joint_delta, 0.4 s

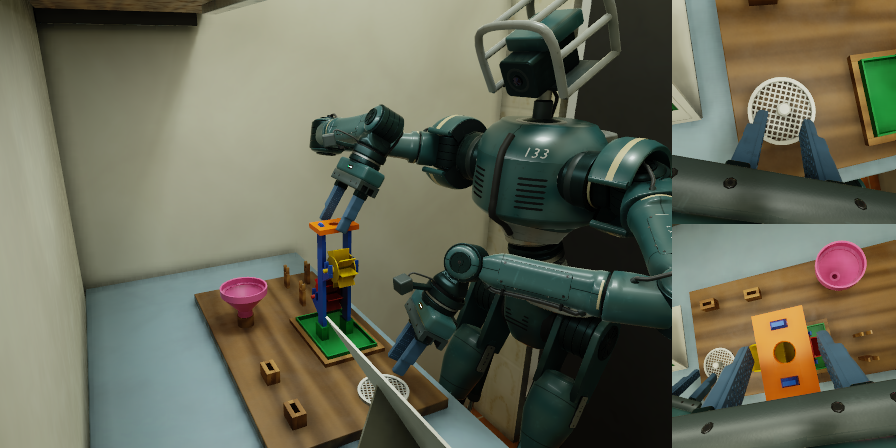R joints 97 36 -78 116 -108 100 84, 473 -125 277, 50 -8 -86, -15 -99 0, 66. L joints 71 42 -84 114 -126 66 45, 487 91 86, 43 -26 -86, -50 -86 1, 34. Torso joints 427. Base. Camera 995 648 588, -53 -78 -32, -83 56 0

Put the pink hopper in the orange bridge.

R559520500518558510506540 L500499500500500501501500 B500500500
